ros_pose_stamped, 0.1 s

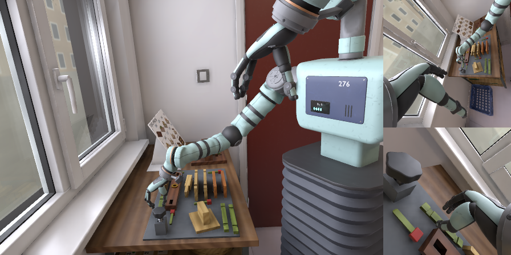R 581 -320 47, -4 2 -100, 93 -36 -4, 28, tips 13 19 104, 18 59 105, 4 60 105. L 479 140 494, 0 0 -100, -34 94 0, 81, tips 13 10 103, 18 -89 104, 3 -90 105. Base. Camera 772 461 557, -40 -88 -27, -90 43 -8
right_pose: {position: {x: 0.5807, y: -0.3202, z: 0.0470}, orientation: {x: -0.826, y: -0.563, z: 0.012, w: 0.017}}
right_gripper: {position: 0.0278}
right_thumb: {thumb_x: 0.0126, thumb_y: 0.0192, thumb_z: 0.1042}
right_index: {index_x: 0.0181, index_y: 0.0595, index_z: 0.1055}
right_middle: {middle_x: 0.0038, middle_y: 0.0598, middle_z: 0.1054}
left_pose: {position: {x: 0.4793, y: 0.1396, z: 0.4941}, orientation: {x: 0.173, y: -0.985, z: -0.001, w: 0.001}}
left_gripper: {position: 0.0806}
left_thumb: {thumb_x: 0.0127, thumb_y: 0.0103, thumb_z: 0.1033}
left_index: {index_x: 0.0178, index_y: -0.0890, index_z: 0.1043}
left_middle: {middle_x: 0.0034, middle_y: -0.0895, middle_z: 0.1052}
base: {forward: 0.0000, left: 0.0000, turn_left: 0.000}

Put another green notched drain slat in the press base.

right_pose: {position: {x: 0.5795, y: -0.3202, z: 0.0323}, orientation: {x: -0.826, y: -0.563, z: 0.012, w: 0.017}}
right_gripper: {position: 0.0275}
right_thumb: {thumb_x: 0.0124, thumb_y: 0.0191, thumb_z: 0.1042}
right_index: {index_x: 0.0181, index_y: 0.0594, index_z: 0.1055}
right_middle: {middle_x: 0.0038, middle_y: 0.0597, middle_z: 0.1054}
left_pose: {position: {x: 0.4792, y: 0.1397, z: 0.4942}, orientation: {x: 0.173, y: -0.985, z: -0.001, w: 0.001}}
